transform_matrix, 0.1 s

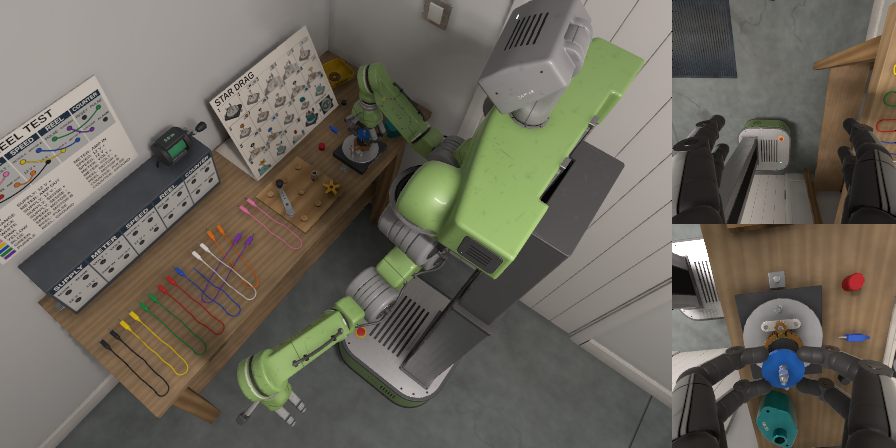R 464 -219 78, 0 0 -100, 100 -7 0, 26, tips 19 -22 130, 18 21 130, -18 20 130, -18 -21 129. L 151 567 152, 1 -1 -100, 100 0 1, 126, tips 18 74 147, 18 -74 147, -18 -74 147, -18 74 147. Base. Camera -26 639 1309, 26 -39 -88, -79 -62 4
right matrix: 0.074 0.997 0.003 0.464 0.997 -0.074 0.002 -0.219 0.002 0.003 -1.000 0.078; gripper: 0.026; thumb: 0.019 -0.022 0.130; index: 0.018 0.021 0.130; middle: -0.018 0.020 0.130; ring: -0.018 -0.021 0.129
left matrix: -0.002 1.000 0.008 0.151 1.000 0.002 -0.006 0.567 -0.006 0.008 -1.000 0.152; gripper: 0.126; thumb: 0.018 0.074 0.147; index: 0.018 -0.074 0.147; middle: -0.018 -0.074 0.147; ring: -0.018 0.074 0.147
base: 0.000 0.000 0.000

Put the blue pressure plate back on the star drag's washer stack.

right matrix: 0.075 0.997 0.004 0.464 0.997 -0.075 0.002 -0.219 0.003 0.004 -1.000 0.061; gripper: 0.012; thumb: 0.019 -0.021 0.129; index: 0.018 0.017 0.128; middle: -0.018 0.017 0.129; ring: -0.018 -0.016 0.128
